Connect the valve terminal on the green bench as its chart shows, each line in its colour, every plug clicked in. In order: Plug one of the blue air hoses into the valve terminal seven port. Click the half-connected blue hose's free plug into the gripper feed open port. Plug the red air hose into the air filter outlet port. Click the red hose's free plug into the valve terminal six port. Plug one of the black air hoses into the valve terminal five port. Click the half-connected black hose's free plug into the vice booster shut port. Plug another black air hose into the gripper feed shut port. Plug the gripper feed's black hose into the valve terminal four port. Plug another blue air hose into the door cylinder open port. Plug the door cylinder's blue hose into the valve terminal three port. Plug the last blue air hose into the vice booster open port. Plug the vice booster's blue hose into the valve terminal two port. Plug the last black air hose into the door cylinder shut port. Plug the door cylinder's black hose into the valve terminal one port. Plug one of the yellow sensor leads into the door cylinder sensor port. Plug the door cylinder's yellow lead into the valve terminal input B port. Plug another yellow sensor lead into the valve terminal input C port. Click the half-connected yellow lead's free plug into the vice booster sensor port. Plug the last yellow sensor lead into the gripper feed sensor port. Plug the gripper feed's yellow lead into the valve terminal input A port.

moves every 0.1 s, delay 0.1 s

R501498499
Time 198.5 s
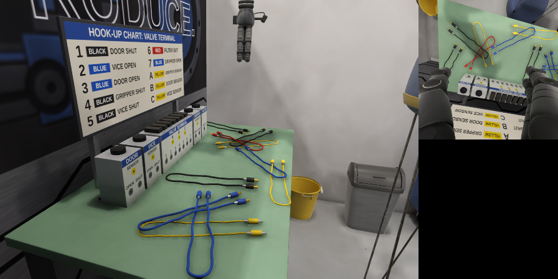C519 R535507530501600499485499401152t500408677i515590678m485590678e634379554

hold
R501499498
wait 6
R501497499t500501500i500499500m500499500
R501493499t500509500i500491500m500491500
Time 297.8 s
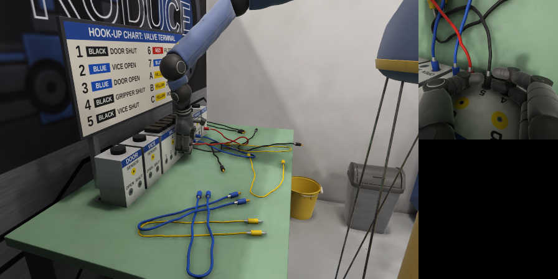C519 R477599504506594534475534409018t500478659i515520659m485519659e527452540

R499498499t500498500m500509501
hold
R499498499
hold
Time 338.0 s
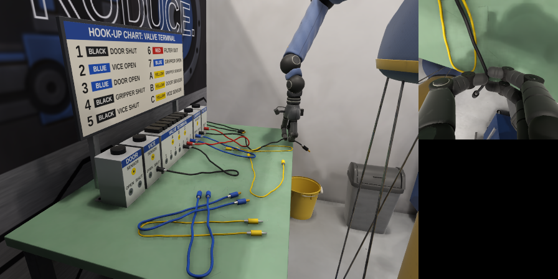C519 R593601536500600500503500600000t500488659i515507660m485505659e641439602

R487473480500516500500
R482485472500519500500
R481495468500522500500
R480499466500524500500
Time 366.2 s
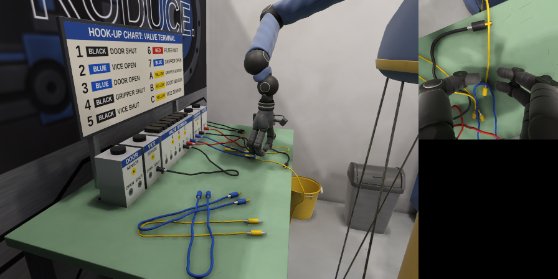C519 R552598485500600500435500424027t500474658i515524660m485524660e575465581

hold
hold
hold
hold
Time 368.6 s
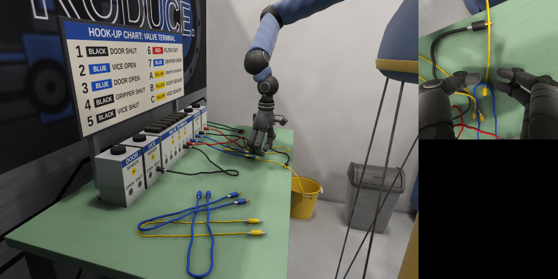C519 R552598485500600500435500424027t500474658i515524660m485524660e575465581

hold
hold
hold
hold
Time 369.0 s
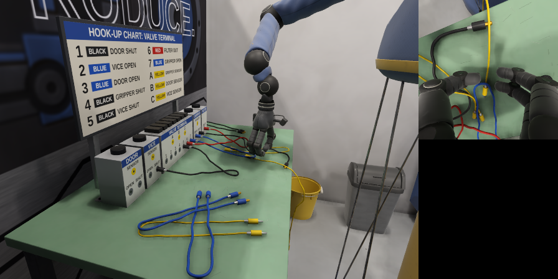C519 R552598485500600500435500424027t500474658i515524660m485524660e575465581

hold
hold
hold
hold
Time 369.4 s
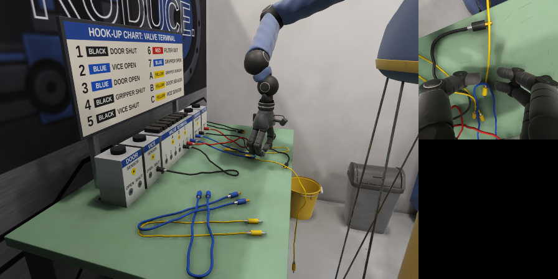C519 R552598485500600500435500424027t500474658i515524660m485524660e575465581

hold
hold
hold
hold
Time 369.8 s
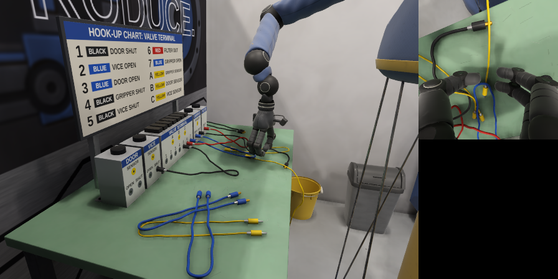C519 R552598485500600500435500424027t500474658i515524660m485524660e575465581

hold
hold
hold
hold
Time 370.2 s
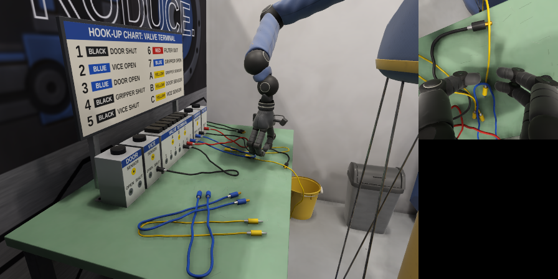C519 R552598485500600500435500424027t500474658i515524660m485524660e575465581

hold
hold
hold
hold
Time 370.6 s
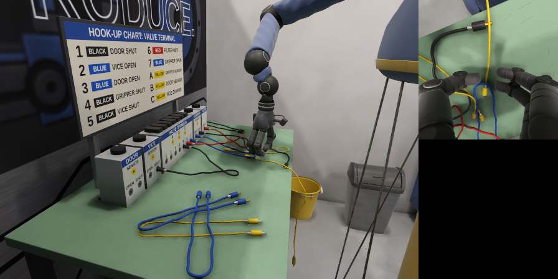C519 R552598485500600500435500424027t500474658i515524660m485524660e575465581

hold
hold
hold
hold
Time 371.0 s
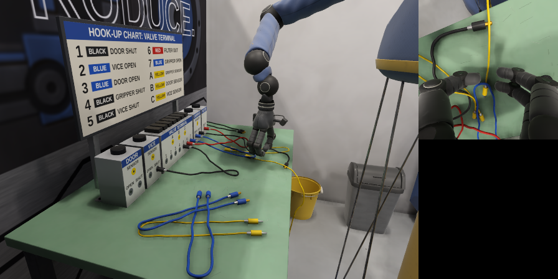C519 R552598485500600500435500424027t500474658i515524660m485524660e575465581

hold
hold
hold
hold
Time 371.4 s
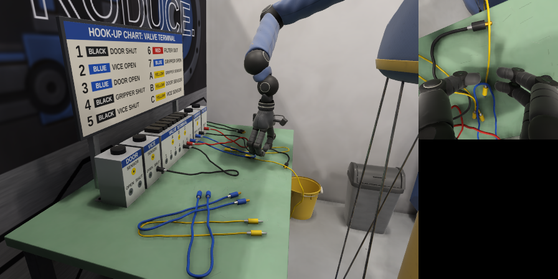C519 R552598485500600500435500424027t500474658i515524660m485524660e575465581

hold
hold
hold
hold
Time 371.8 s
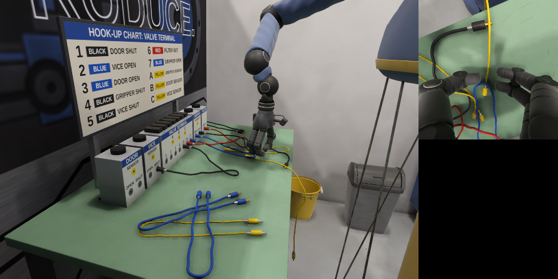C519 R552598485500600500435500424027t500474658i515524660m485524660e575465581

hold
hold
hold
hold
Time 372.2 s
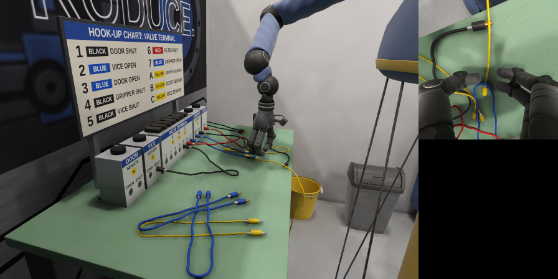C519 R552598485500600500435500424027t500474658i515524660m485524660e575465581

hold
hold
hold
hold
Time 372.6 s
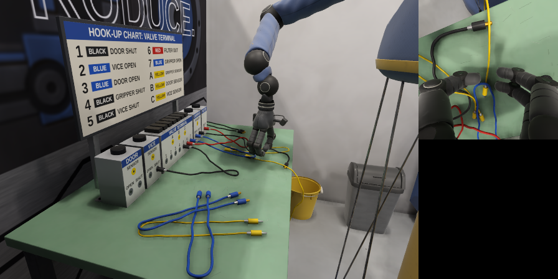C519 R552598485500600500435500424027t500474658i515524660m485524660e575465581

R503506499500502500500
R504513499500504500500
R504518499
R503519499500502500500
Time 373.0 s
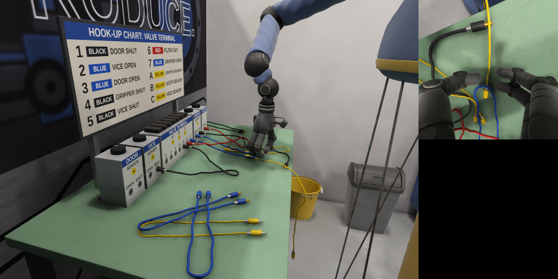C519 R552600485500600500434500425027t500474658i515524660m485524660e575467580

R503516498
R501510499
R501504499
hold
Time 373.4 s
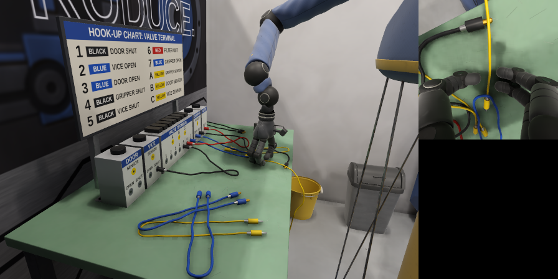C519 R553607485500600500432500427027t500474658i515524660m485524660e575471579

hold
R501499499
hold
hold
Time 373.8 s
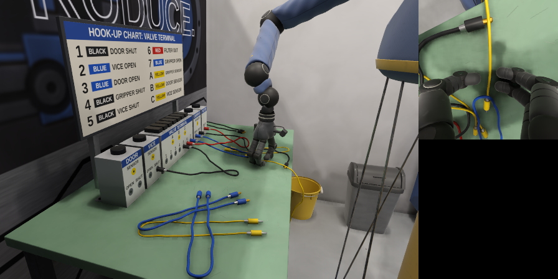C519 R553608485500600500432500427027t500474658i515524659m485524660e575471579

Rt500504500i500496500m500495500
hold
Rt500504500i500496500
Rt500503500i500496500m500495500
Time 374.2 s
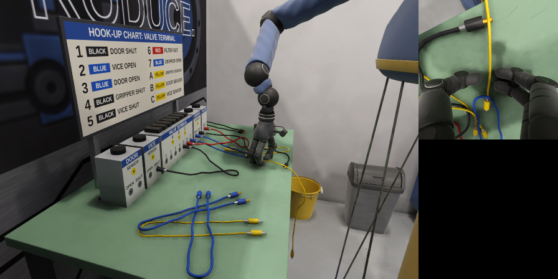C519 R553608485500600500432500427022t500477658i515522659m485521660e575471579

Ri500496501
Rt500503500i500496500m500496500
Rt500503500i500496500m500495500
Rt500504500i500495500
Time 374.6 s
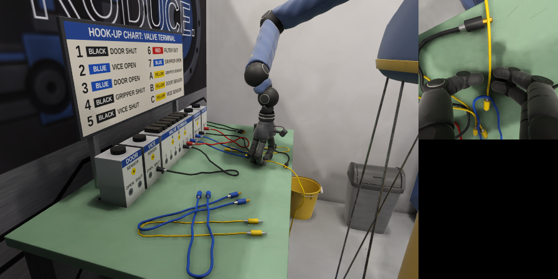C519 R553608485500600500432500427014t500480658i515517660m485516660e575471579

Rt500504500m500495500
Rt500504500i500496500m500495500
Rt500504500i500496500m500495500
Rt500504500i500496500m500495500
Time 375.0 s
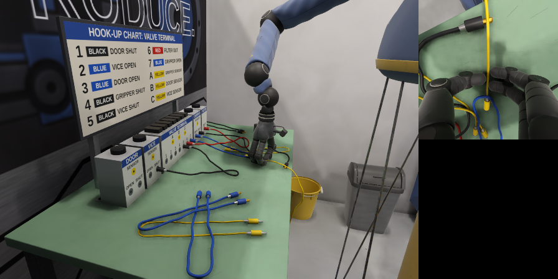C519 R553608485500600500432500427005t500485658i515513660m485511660e575471579

Rt500504500i500496500m500495500
Rt500504500i500495500m500495500
Rt500500499i500495500m500494500
Rt500500499i500495499
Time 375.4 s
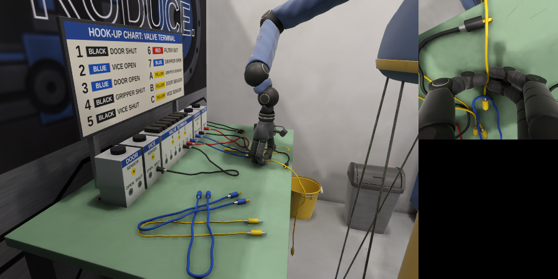C519 R553608485500600500432500427000t500487659i515509660m485508661e575471579

Rt500501499i500497499m500498499
Rt500511494i500493495m500493495
Rt500519489i500487492m500487491
Rt500523484i500483488m500482487
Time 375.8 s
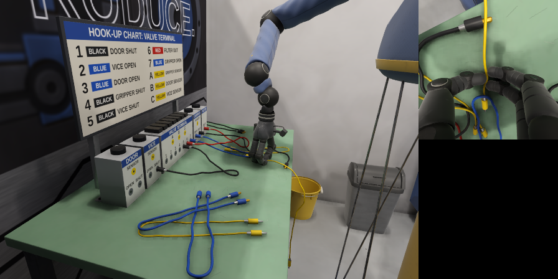C519 R553608485500600500432500427000t500485659i515507661m485506661e575471579

Rt500520486i500484490m500483489
hold
Rt500516489
Rm500486492
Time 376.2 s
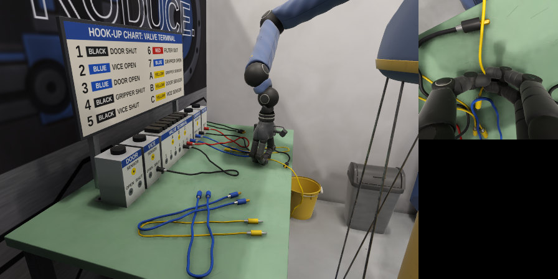C519 R553608485500600500432500427000t500493655i515503657m485501657e575471579

hold
hold
Ri500486492
Rt500517488
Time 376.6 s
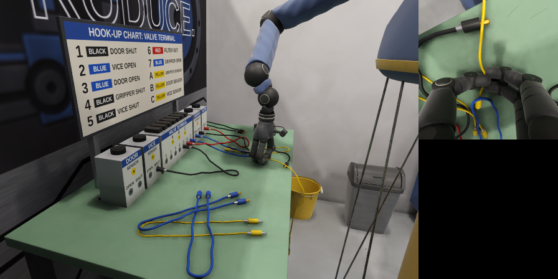C519 R553608485500600500432500427000t500493656i515503657m485501658e575471579

hold
hold
hold
hold
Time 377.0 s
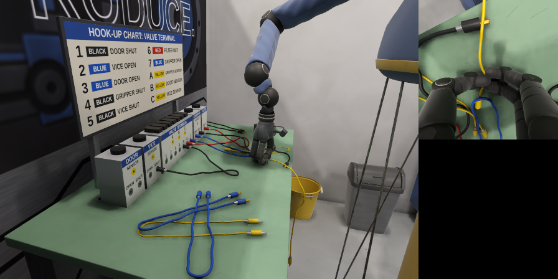C519 R553608485500600500432500427000t500493656i515502658m485501658e575471579

hold
hold
hold
hold
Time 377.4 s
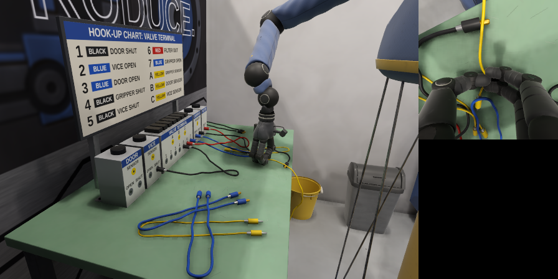C519 R553608485500600500432500427000t500493656i515502658m485501658e575471579

hold
hold
hold
hold
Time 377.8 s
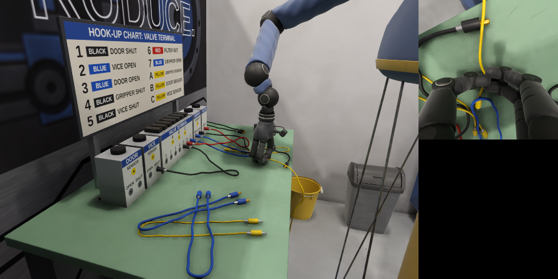C519 R553608485500600500432500427000t500493656i515502658m485501658e575471579

hold
hold
hold
hold
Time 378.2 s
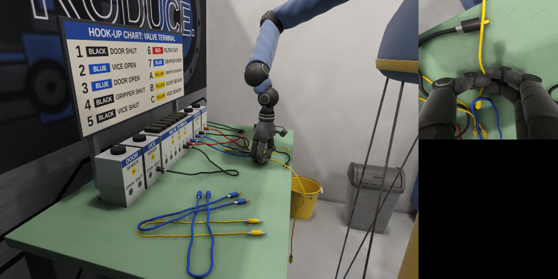C519 R553608485500600500432500427000t500493656i515502658m485501658e575471579

hold
hold
hold
hold
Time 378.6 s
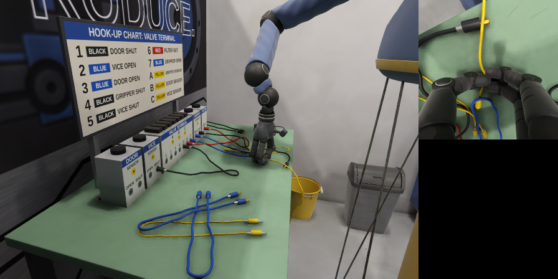C519 R553608485500600500432500427000t500493656i515502658m485501658e575471579

hold
Rm500486491
hold
R501496499
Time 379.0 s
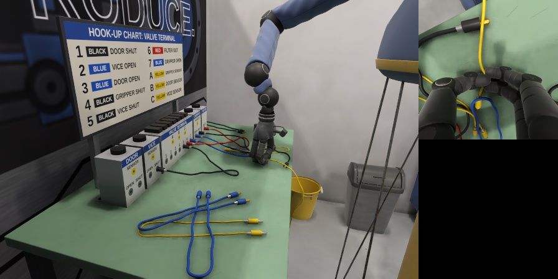C519 R553608485500600500432500427000t500493656i515502658m485501658e575471579

R501491499
R501486499
R501484499
R501484499
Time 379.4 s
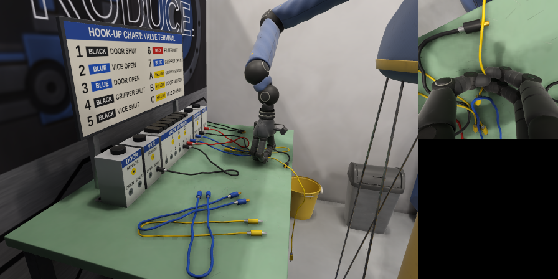C519 R553606485500600500432500427000t500493656i515502658m485501658e575470580

R500485499e500490502
R500488499
hold
hold
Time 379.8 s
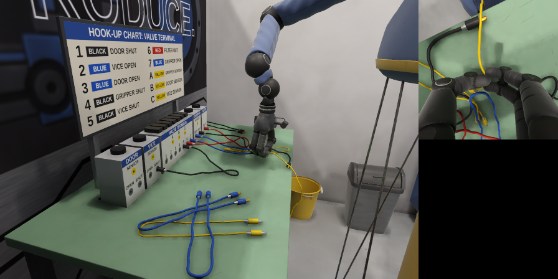C519 R553600485500600500432500427000t500493656i515502658m485501658e575466581

hold
hold
hold
hold
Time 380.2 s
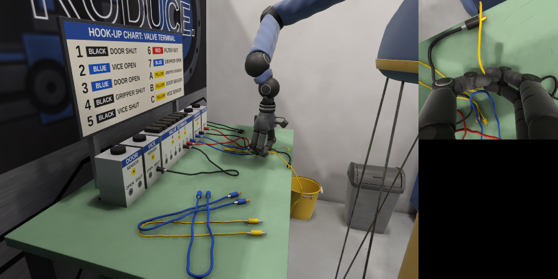C519 R553599485500600500432500427000t500493656i515502658m485501658e575466581

hold
hold
hold
hold
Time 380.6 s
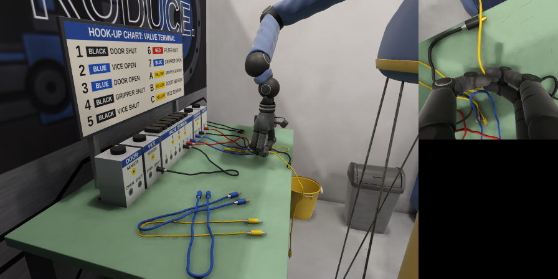C519 R553599485500600500432500427000t500493656i515502658m485501658e575466581

hold
hold
hold
hold
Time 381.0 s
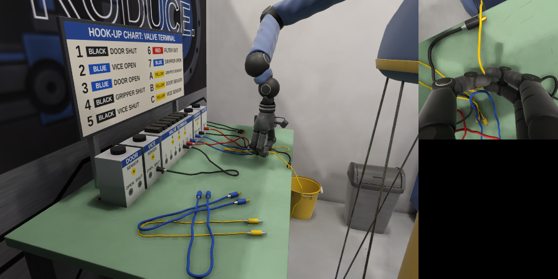C519 R553599485500600500432500427000t500493656i515502658m485501658e575466581

hold
hold
hold
hold
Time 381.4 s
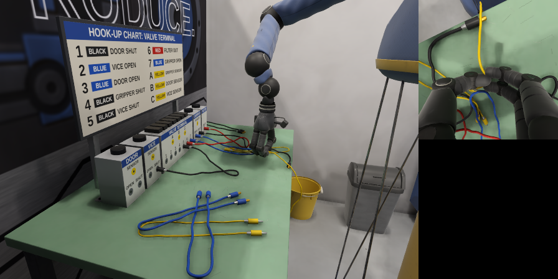C519 R553599485500600500432500427000t500493656i515502658m485501658e575466581

hold
hold
hold
hold
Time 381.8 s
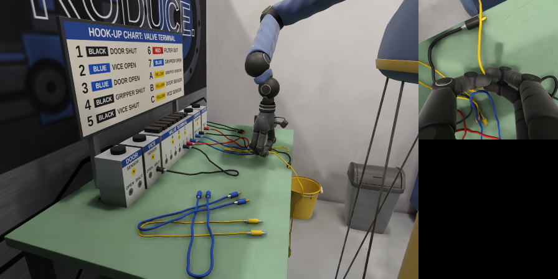C519 R553599485500600500432500427000t500493656i515502658m485501658e575466581

hold
hold
hold
hold
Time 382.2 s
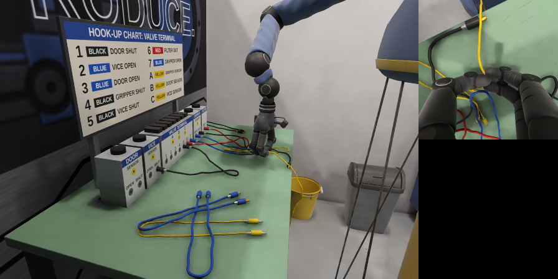C519 R553599485500600500432500427000t500493656i515502658m485501658e575466581

hold
hold
hold
hold
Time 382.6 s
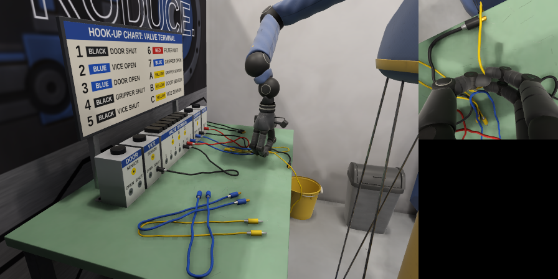C519 R553599485500600500432500427000t500493656i515502658m485501658e575466581

hold
hold
hold
hold
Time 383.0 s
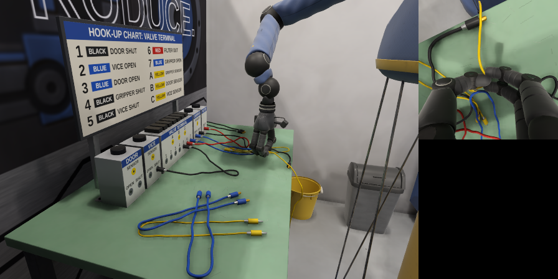C519 R553599485500600500432500427000t500494656i515502658m485501658e575466581

hold
hold
hold
hold
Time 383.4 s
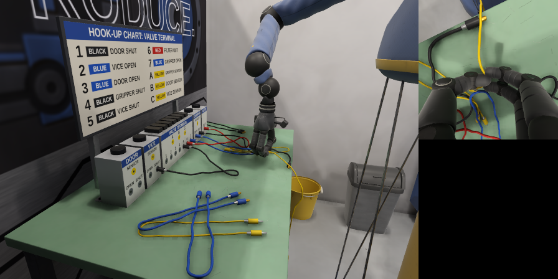C519 R553599485500600500432500427000t500494656i515502658m485501658e575466581

hold
R506494495
R510489491m500485491
R514484487499500499500t500517488
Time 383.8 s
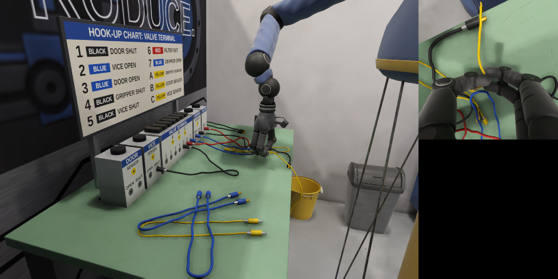C519 R553599485500600500432500427000t500494656i515502658m485501658e575466581

R518481485498500497500
R524477484495500494500i500486491
R529475486492500491500
R536475498491500490500
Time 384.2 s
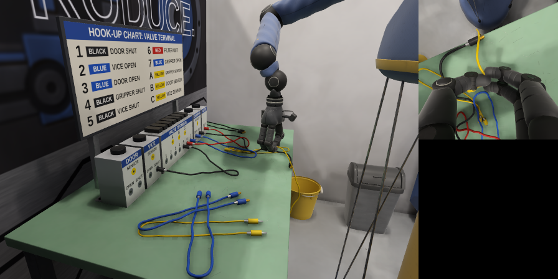C519 R561591479504600496432500427000t500494656i515501658m485501658e575465581

R542476513491500490500t500517488
R543484531494500492500
R539491543497500496500
R534494551
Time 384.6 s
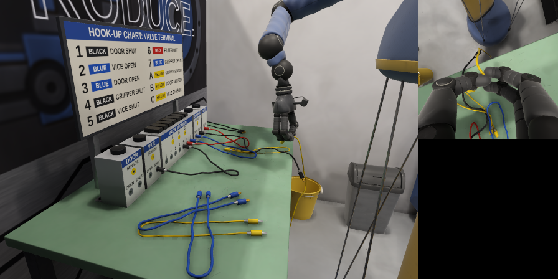C519 R577583483516598485432500427000t500494656i515501658m485501658e593457591

R529494554
R524494555500500499500
R520494556
R517493558
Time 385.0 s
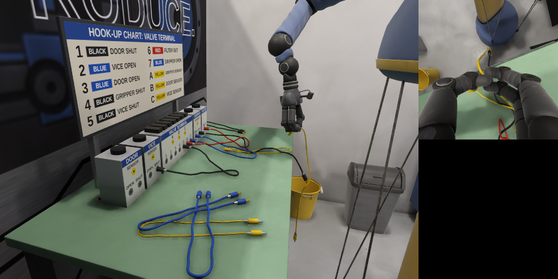C519 R590581506517597484432500427000t500494656i515501658m485501658e624445600

R517493560
R517492558e559477500
R516490558e557480497
R512482555e551483494
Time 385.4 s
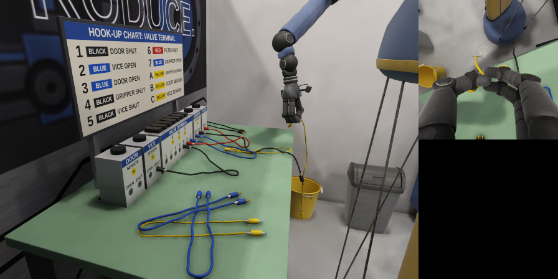C519 R597578530517597483432500427000t500494656i515501658m485501658e650433601

R507472551501500499500
R498461542
R492452534
R489447527e523493495
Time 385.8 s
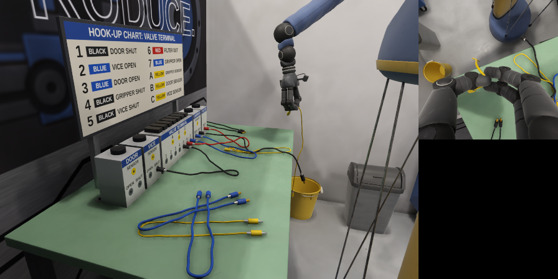C519 R599568552517597483432499427000t500494656i515501658m485501658e669425599

R487445524501501500500e519497495
R486444524502504500500e516496496
R487445523502507501500e514495495
R486444523503511502500e516494495
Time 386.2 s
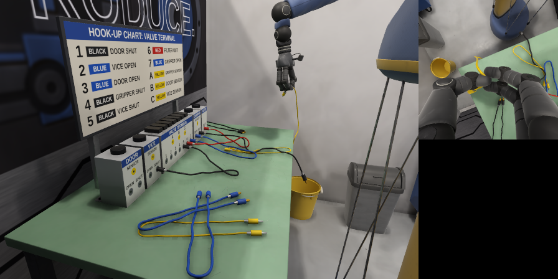C519 R595546564516597484430500428000t500495656i515501658m485501658e680422596

R487445523504515503500e515489494
R486444523506518503500e512478494
R487445522506520503500e509470493
R488443521507522503500e508464491
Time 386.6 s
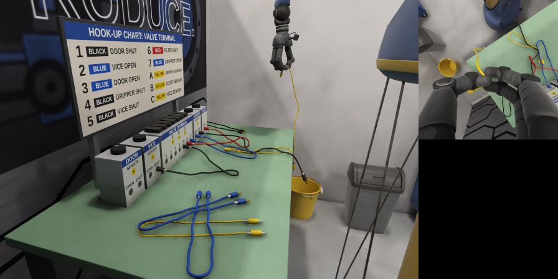C519 R590526574509599486419499441000t500495656i515501658m485501658e687416593

R489441519507523503500e507459489
R492440515507523502500e505457488
R494439511506523502500i500486490e504455486
R497442507505521501500e503454484
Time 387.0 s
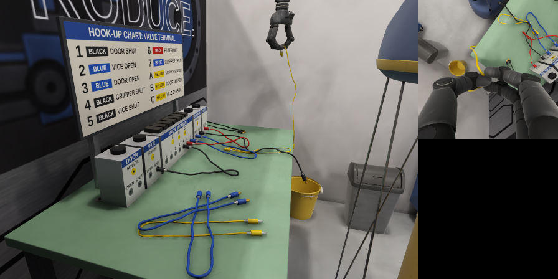C519 R585499584502600495404500474000t500495656i515501658m485501658e691400588

R498444505503520501500e502453482
R498448504502517500500e500456482
R499452504501514500500e499459482
R499458504500511500500e498455477
